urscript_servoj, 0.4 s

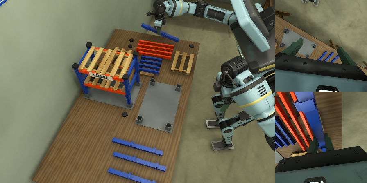R joints 99 54 -54 73 74 -107 34, 568 -460 137, -4 1 -100, -34 -94 1, 21. L joints 151 60 -84 114 121 -114 61, 382 298 368, -1 0 -100, 1 100 0, 110. Torso joints 382. Base. Camera 743 818 1198, 1 -58 -82, -100 4 -4
servoj([1.7266, 0.9359, -0.9507, 1.2798, 1.2896, -1.8638, 0.5915]) # right
rq_move(206) # right
servoj([2.6412, 1.0534, -1.4628, 1.9848, 2.1203, -1.9873, 1.0604]) # left
rq_move(0) # left
set_torso([0.382])
set_base([0.000, 0.000, 0.0000])

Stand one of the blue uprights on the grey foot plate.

servoj([1.7622, 0.8695, -0.9655, 1.6241, 1.1658, -1.8109, 0.9417]) # right
rq_move(255) # right
servoj([2.6444, 1.0526, -1.4612, 1.9836, 2.1219, -1.9896, 1.0613]) # left
set_torso([0.381])
set_base([0.000, 0.000, -0.0002])
